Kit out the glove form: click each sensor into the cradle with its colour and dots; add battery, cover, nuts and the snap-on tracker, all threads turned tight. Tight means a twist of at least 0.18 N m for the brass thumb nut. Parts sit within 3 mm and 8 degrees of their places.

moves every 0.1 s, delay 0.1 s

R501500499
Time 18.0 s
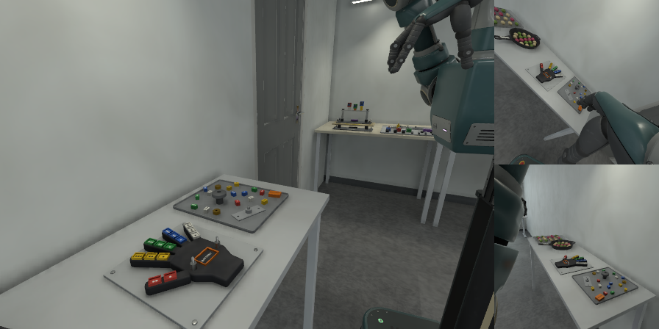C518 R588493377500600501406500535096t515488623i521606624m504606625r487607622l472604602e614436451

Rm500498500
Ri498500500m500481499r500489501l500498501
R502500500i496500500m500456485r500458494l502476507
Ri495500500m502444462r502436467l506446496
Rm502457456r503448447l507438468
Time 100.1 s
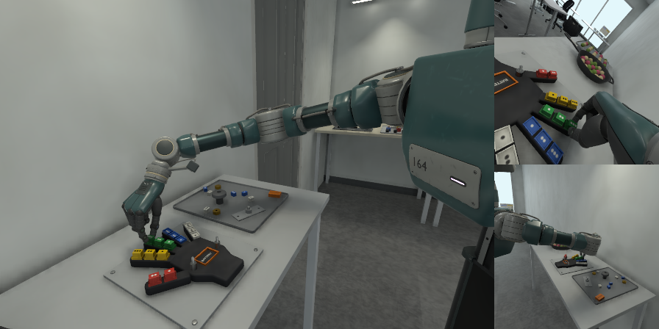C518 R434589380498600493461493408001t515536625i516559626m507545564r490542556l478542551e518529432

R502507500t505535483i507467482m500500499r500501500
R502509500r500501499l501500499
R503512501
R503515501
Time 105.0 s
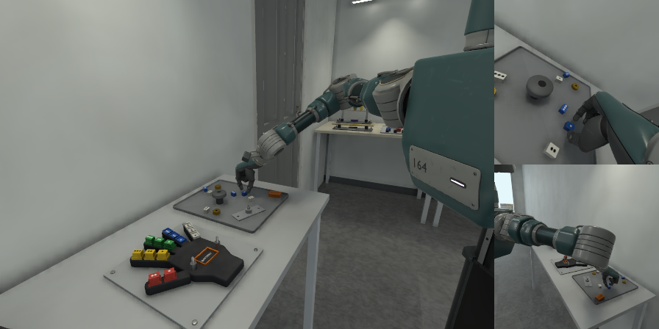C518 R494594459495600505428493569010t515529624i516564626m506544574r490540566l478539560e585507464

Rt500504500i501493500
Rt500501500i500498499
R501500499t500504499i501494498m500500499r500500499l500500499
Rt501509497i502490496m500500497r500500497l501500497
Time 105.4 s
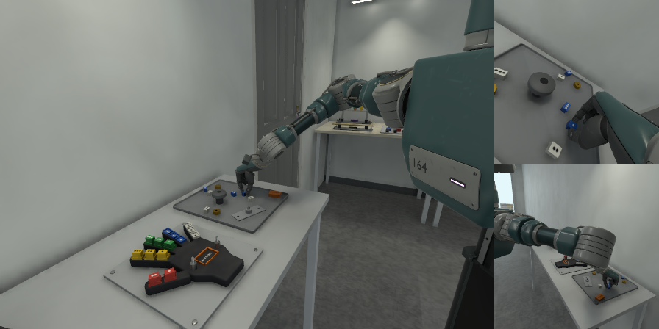C518 R494596459495600504428493569004t515533625i516559627m506544574r490540566l478539560e584508464

R501498499t501510497i502489497
R501488498500499500500t501510497m500500497r500500497
R499476495501497500500m500500497r500500497l501500497
R491468481501490500500t501510497m500500497
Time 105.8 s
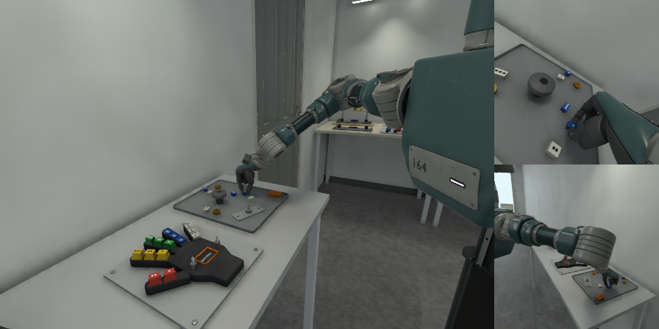C518 R494594459495600504427494568002t515533624i516558626m506544571r490540563l479539557e585507464

R482466465500481500500i501490496m500500497r500500497
R475476451500472500500m500500497r500500497l500500498
R470489443500465500500
R468497439500461500500m500500497r500501497l500501498
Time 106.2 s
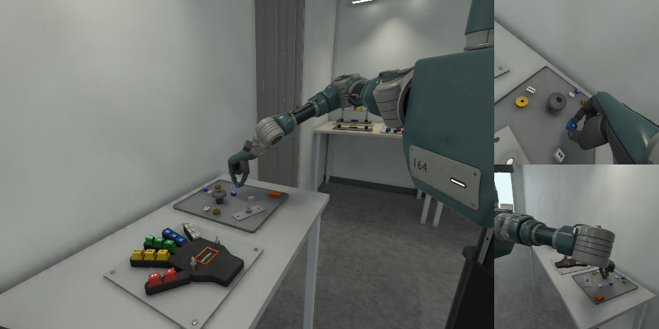C518 R487582446494600504412493547002t515533624i516557626m506544568r490540560l479539554e585507464

R468500439499460501500e468512500
R468500439499460501500e462512497
R468500439500460500500m500500497r499501499l500501499e455513493
R468500439500459500500e450513489
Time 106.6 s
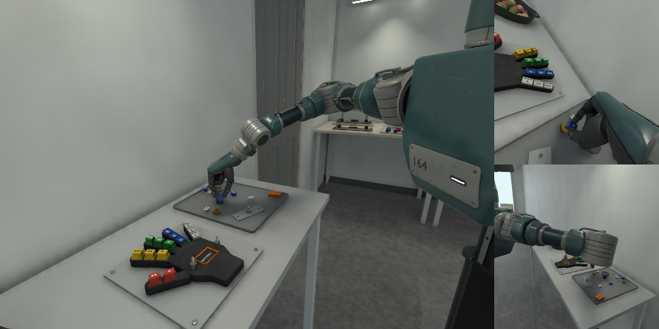C518 R473581420494600499401494491002t515533624i516558625m507544565r490541557l479540552e570512463

R468499440500460501500e447513484
R469500442500465501500m500501499r500501499l500501499e447512480
R473502446499471500500e449512476
R480505459500480500500
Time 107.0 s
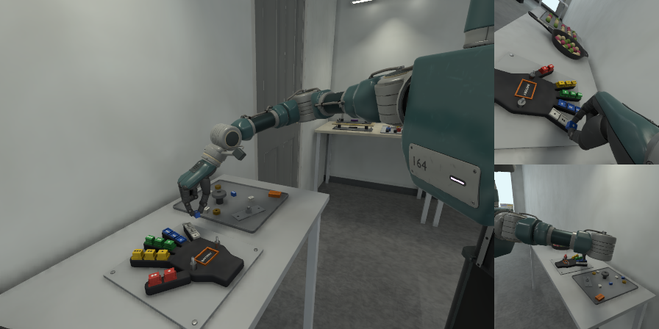C518 R459581394495600496422494438003t515533624i516558625m507545563r490541557l478541551e547518456

R489508474500489501500
R497507488
R500502497
hold
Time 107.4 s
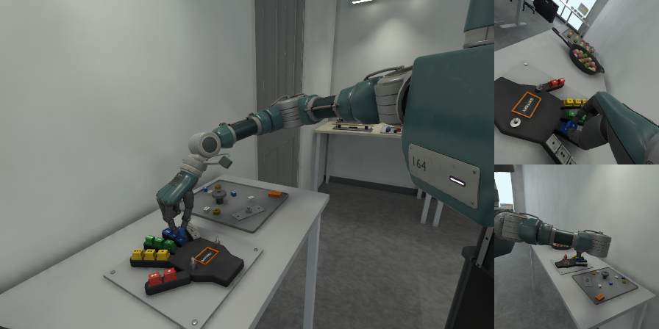C518 R453584382496600494435493424003t515533624i516558625m507545562r490542556l478542551e536521450

hold
R501506499500501500500
R501512498500503500500
R501512498
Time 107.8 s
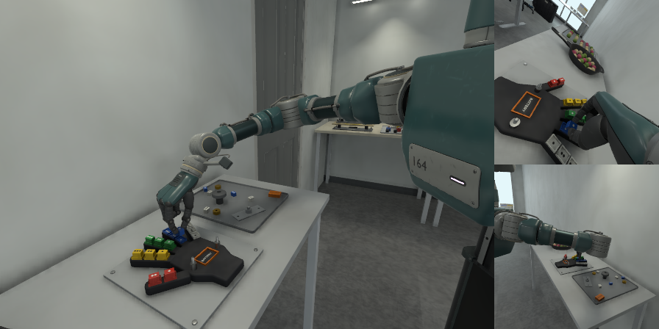C518 R453585382496600494435493424003t515533624i516558625m507545562r490542556l478542551e536522449

R501508499
hold
hold
R501502500t502514496i502487496m500500501r500501500
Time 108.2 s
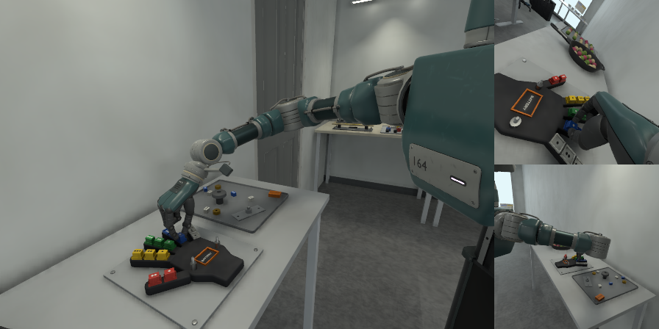C518 R453589381496600494433493426003t515534624i516558625m507545562r490542556l478542551e536523449

R501503500t503524491i504477490m500499502r500501501l500500501
R502505500t505533484i507468483
R502507500t504533484i506467482m500500501
R503510500t504533484m500500499r500500499
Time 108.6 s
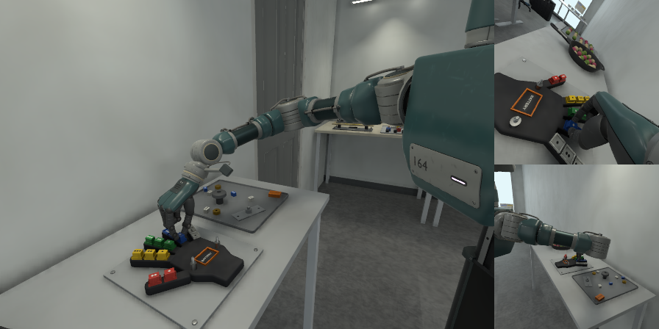C518 R453589382495600494433493426001t515535624i517557626m507544564r490543557l478542551e536523449

R503512501l501500499
R504515501m500500499
R504517501i506466481
R504519502
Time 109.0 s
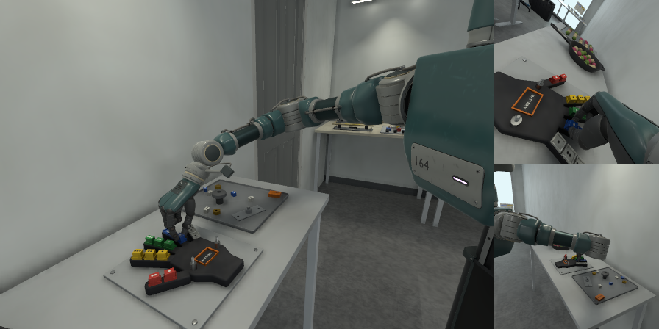C518 R453589382495600493433491426000t515536623i517558626m507545563r490543556l478542551e536524449

R504521502
hold
R504519502
R503514501
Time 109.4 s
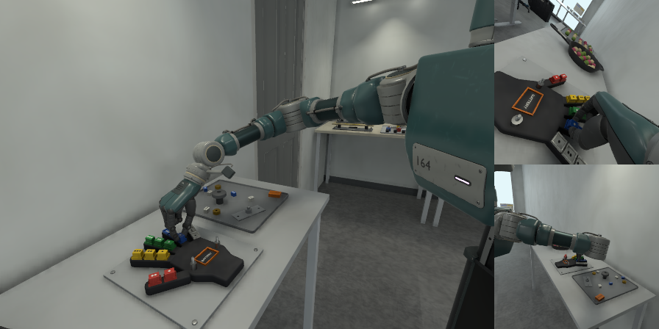C518 R453590382494600493433490426000t515537623i516558626m507545563r490543556l479542551e536524449

R502509500t503524490i504473487
R501505499t501508497i501490497
R501502499t500499500i500501500
R501501499
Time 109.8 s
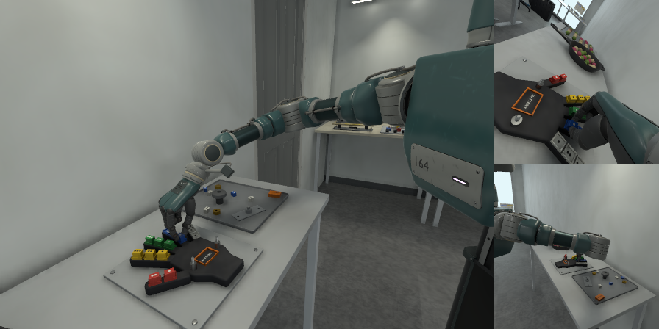C518 R453589382495600494433492426001t515536623i517558626m507545563r490543556l479542551e536524449

Rt500499500i500502500
Rt500499500i500502500
Rt500496500i499505500m500500502r500499501l500499501
Rt500495500i499504499r500497503
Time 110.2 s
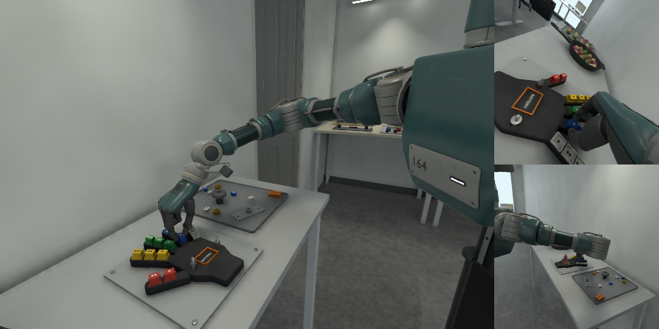C518 R453590382496600494433493426004t515534624i516561626m507545563r490543556l479542551e536524449

R501498499m500499507r500498506l500498505
R501490500t500499501i499500500m500499504l500499504
R501481505m500497505e503490504
R502480522500502500500m500499504r500500502l501498503
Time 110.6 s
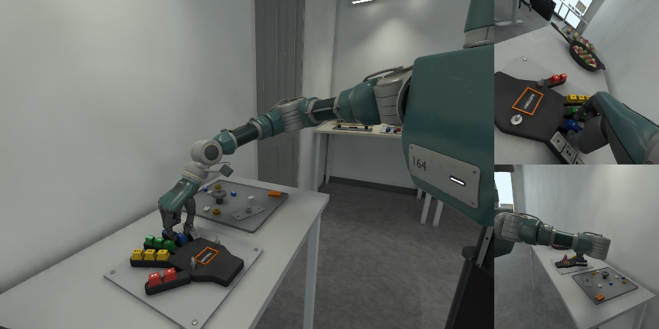C518 R453588382496600494433493426011t515529624i515565625m507544568r490540561l478540555e536523449

R503483540500503500500r500500502l501499503
R503490553500505500500r500500502
R502496559500507500500m499501502r500500502
R502499561500508500500r500500502l500500501
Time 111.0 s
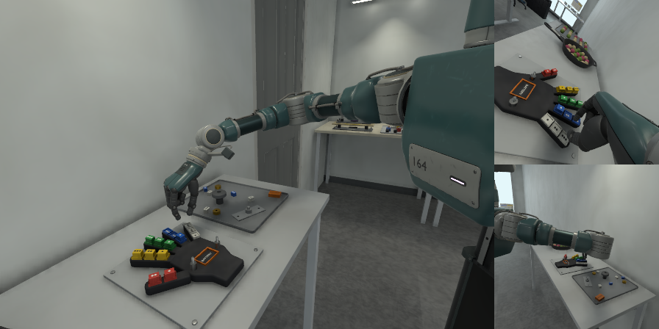C518 R453581398496600494430493429009t515530625i515564626m507542572r490540564l479539558e544519454

R502499561501508500500r500500502l500500501
R503499561501508500500m500501501l500500501e516494507
R502499561500509500500
R502499561500509500500
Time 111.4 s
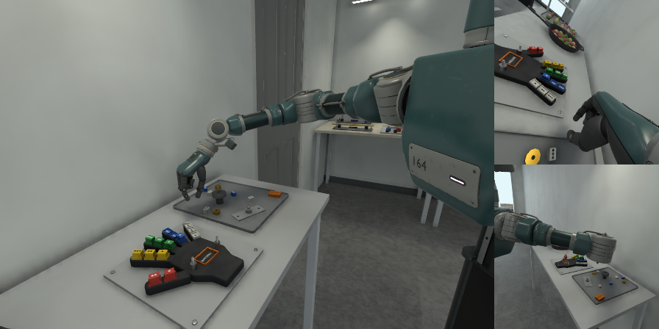C518 R454581424495600495422493438009t515530625i515564626m506543573r490540566l479539559e553518458

R503500560501508500500
R503499560501508500500
R503502559500508500500
R502509554500507500500
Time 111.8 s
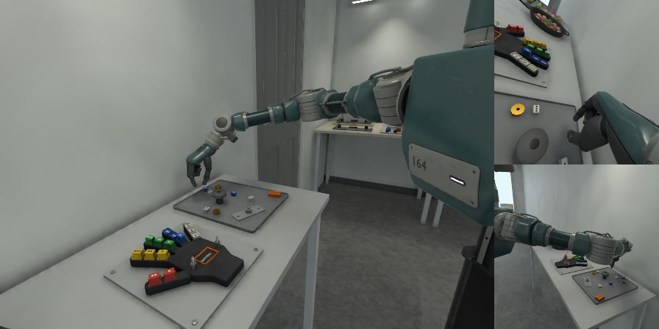C518 R454581451495600496415493448009t515530625i515564626m506544574r490540566l479539559e556518459

R502517545501506500500
R501521527501504501500e488509494
R501520511
R501511502501501500500
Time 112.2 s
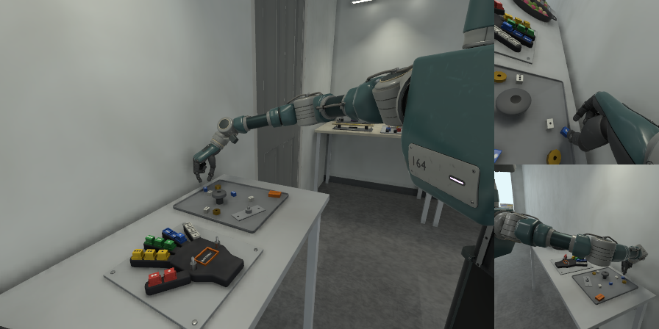C518 R454588471494600496411493456009t515530625i515564626m506544574r490540566l479539559e552521458

hold
R502500499
hold
R501500499
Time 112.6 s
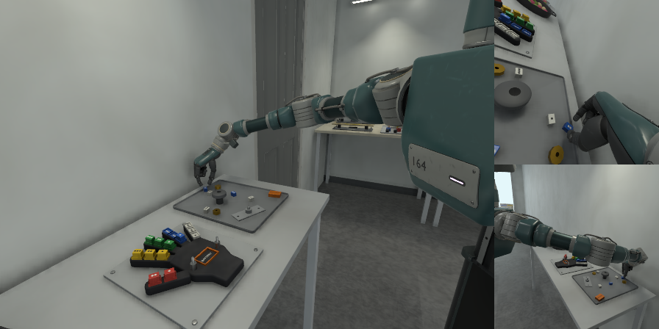C518 R454591472494600496410493456009t515530625i515564626m506544574r490540566l479539559e551522457

R501506498
R501511498
R501510498
R501505498t500503500i501496500
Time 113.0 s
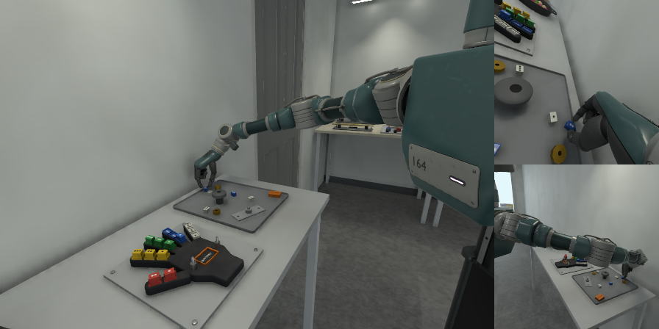C518 R454594472494600497410493457009t515530625i515564626m506544574r490540566l479539559e550524457

R501502498t500506500i501494500
R500500498i501493500
Rt500505500i501493500
Rt500502499i500496499
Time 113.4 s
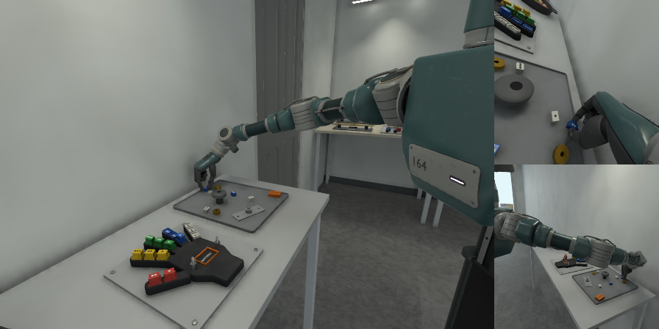C518 R454596472494600496410493456003t515533625i516560626m506544574r490540566l479539559e550524456

Rt501508497i501493497m500500499r500500499l500500499
Rt501512496i501489496m500500497r500500497l501500497
R501498499i502490496
R502488498m500500497r500500497
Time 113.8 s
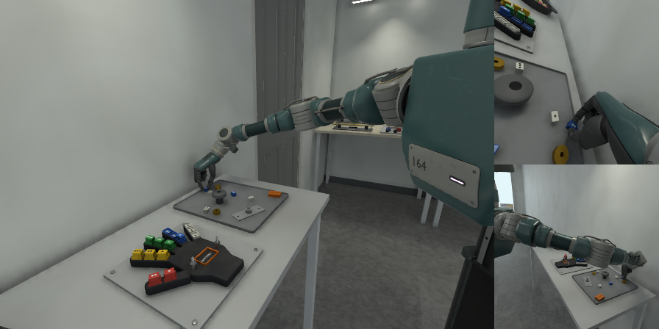C518 R454596472494600497410493456002t515534624i516558626m506544573r490540565l479539558e550524456

R501477494500499500500m500500497r500500497l501501497
R500467479500497500500i501490497m500500497
R498465462500494500500m500500497r500500497
R497475447500491500500m500500497r500500497l500500498
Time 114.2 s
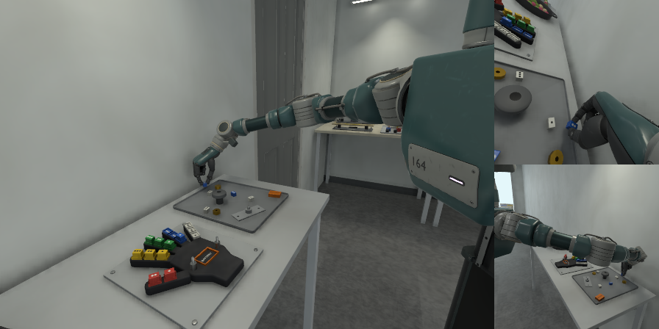C518 R454590470494600497411493456002t515534624i516558625m506544570r490540562l479539555e552521458

R496489436500489500500e498495500
R495497432500488500500m500500497r500501497l500500498e492497498
R495498432500488500500
R495499431499488500500
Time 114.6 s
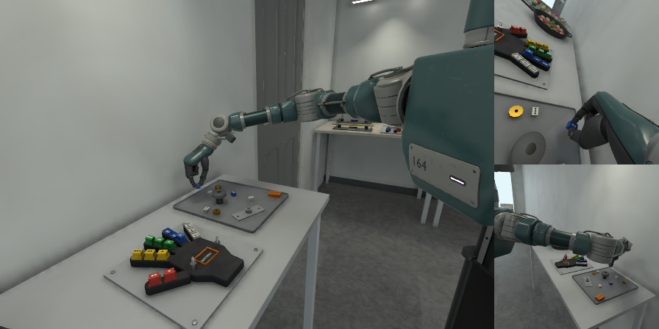C518 R452581443495600496419494442002t515534624i516558626m506544566r491540558l479540553e553517459

R495499431499488500500t502511497m500501497r499501499l500501499
R495500432500487500500
R495500433500488500500e475503487
R496500435499490500500r500502499l500501500
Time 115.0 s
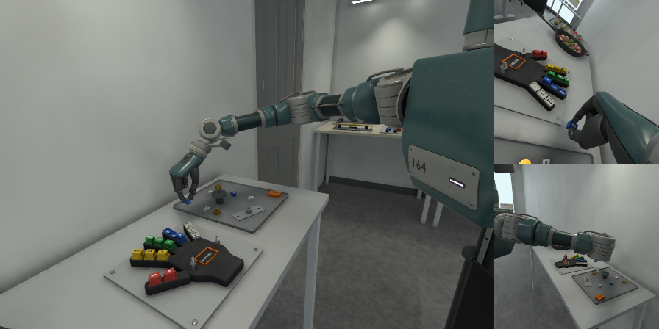C518 R450581414496600495431494428003t515534624i516558626m506545563r490541557l479540551e545520455

R496502440499491500500
R498506456500494500500
R499508472500497500500
R500505487
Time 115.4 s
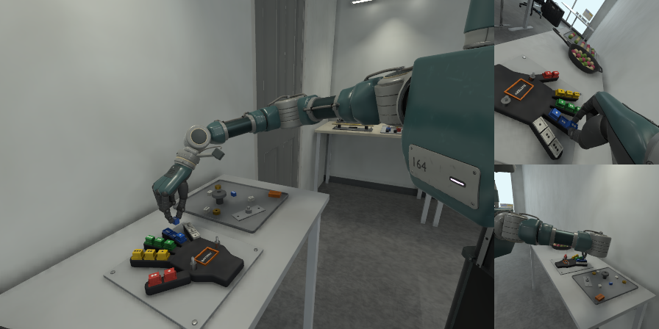C518 R448583389497600494441494419003t515534624i516558626m506545562r490543556l478541551e535522449

hold
R501500500500500501500
hold
hold
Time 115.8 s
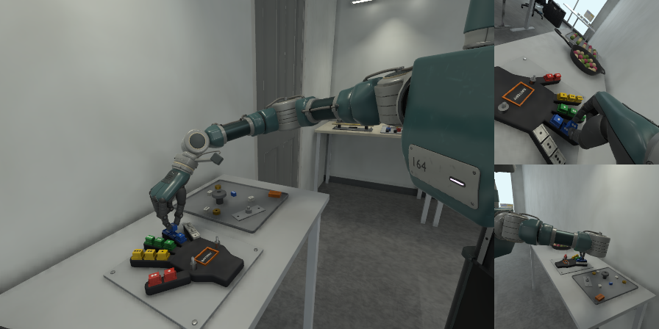C518 R448584386497600494442493419003t515534624i516558626m506545562r490543556l478541551e533523448

R501505498500502500500
R501511498500504500500
R502512498500504500500
R502508499
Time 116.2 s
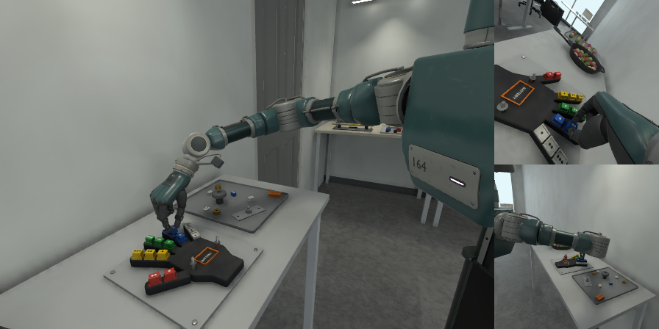C518 R447587386496600494440493421003t515534624i516558626m506545562r490543556l478541551e533524447

hold
R501502500
hold
hold
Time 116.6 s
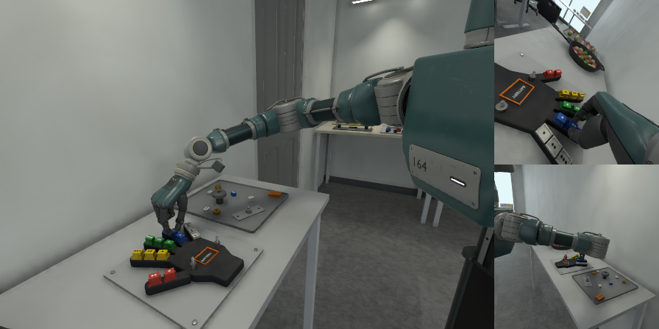C518 R448588386496600494438493422002t515534624i516558626m506545562r490543556l478541551e534524447

Rt502514495i502486495m500500501
R502503499t503524490i504476489m500499502r500499501l500500501
R502505500t505534483i507467482
R503508500m500499500
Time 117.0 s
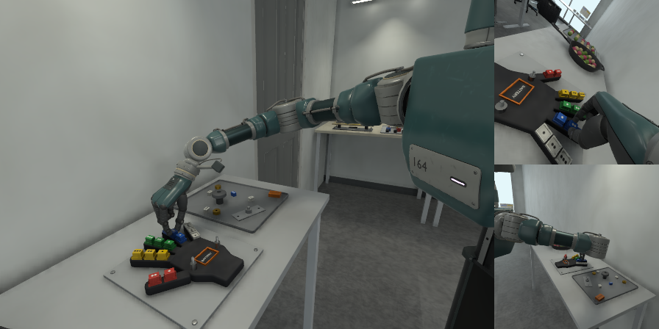C518 R448589386496600494438492422002t515535624i516558626m506545563r490543556l478541551e534524447

R503510500i505467482m500500499r500501499l500500499
R503512500
R503515501m500501499e499502499
R504517501
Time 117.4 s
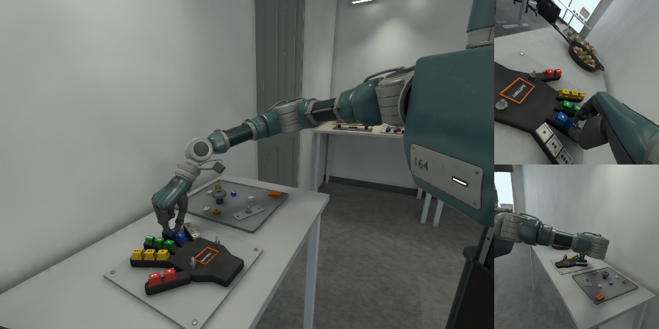C518 R448589386495600493438492422000t515536624i516558625m507545563r490543556l478541551e534525447

R504519502
R504521502
hold
R504519501
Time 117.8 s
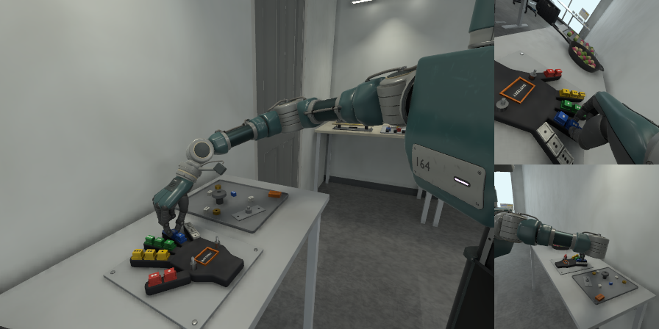C518 R448590386494600493438490422000t515537623i516559626m507545563r490543556l478541551e534524447

R503514501
R502509500t503524490i505473488
R501505499t501509497i502490497
R501502499t500499500i500501500
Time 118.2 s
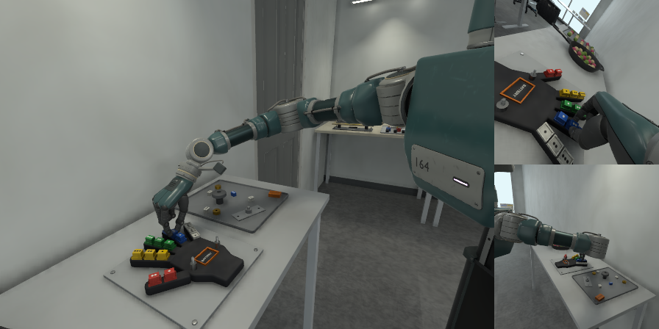C518 R448589386495600493438491422000t514537623i516559626m507545563r490543556l478541551e534524447

R501501499
Rt500499500i499502500
Rt500499500i499502500
Rt500497500i499504500
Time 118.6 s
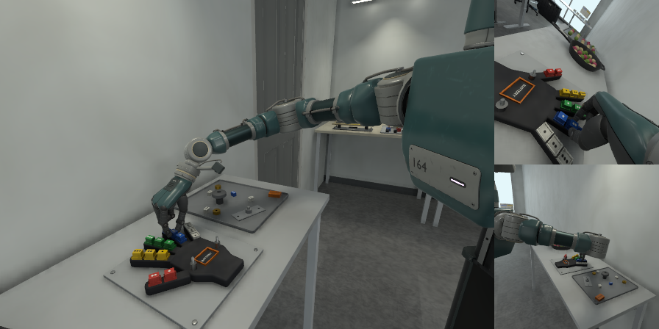C518 R448590386496600494438493422004t515534624i516561626m507545563r490543556l478541551e533524447

Rt500496499
Rt500497500m500500501
R501498499m500501504r500500503l500499501
R502489501m500499506r500498506l501498505
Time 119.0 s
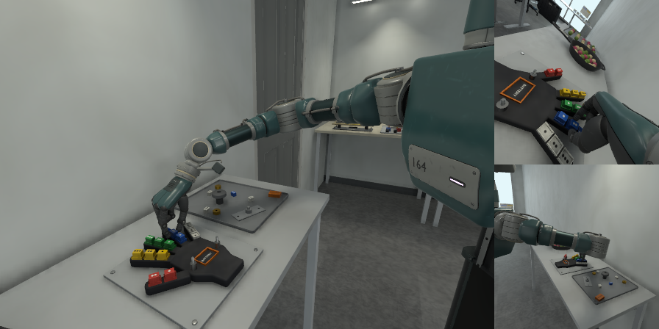C518 R448590386496600494438493422009t514531623i515565626m507545563r490543556l478541551e533524447

R504481505t500499501m500498508r500498504l501499504
R512479521500501500500m500499504r500498506l501499503
R521484539500503500500m500501503r500499505l500499505
R528491551500504500500t501500500i500499499m500500502
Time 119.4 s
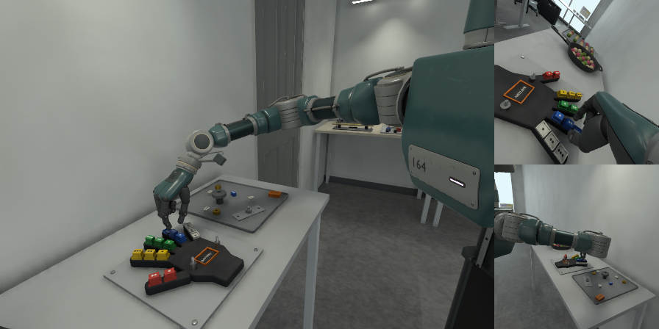C518 R450584390496600494438493422010t514530624i515565626m507544570r490541561l479540555e537521450

R530496555500505500500m500499504e541489520
R529499556500506500500e541487517
R529499556500506500500
R529500556501506499500
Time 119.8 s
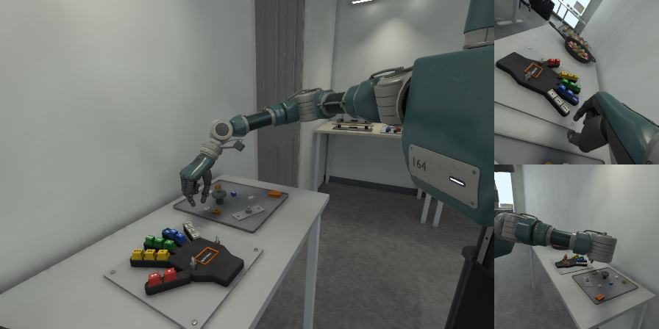C518 R461581414495600494432492427009t515530624i515564625m507543574r490541566l478539559e555517459

R529500557501506499500
R529500557500506500500
R530501556500506500500
R527509551500505500500
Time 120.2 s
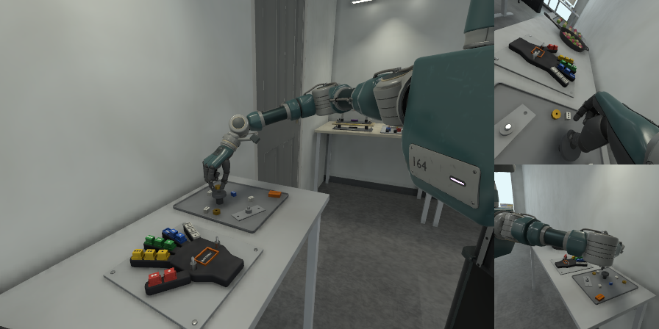C518 R473581439495600495426493433009t515530624i515564625m507543574r490541566l478539559e571512463

R522517543500504500500
R514522527501503500500
R507521512
R503513502
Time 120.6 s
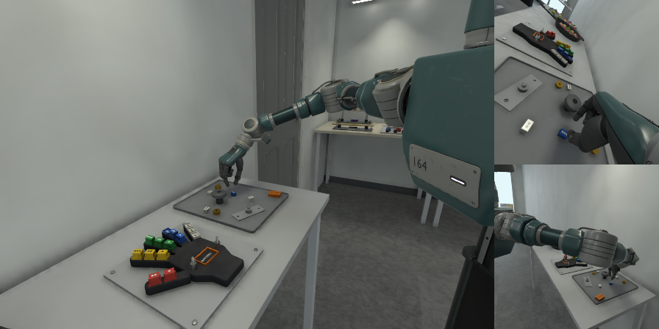C518 R482586457495600495422492438009t515530624i515564625m507543574r490541566l478539559e577510464

hold
hold
R501499498
hold
hold
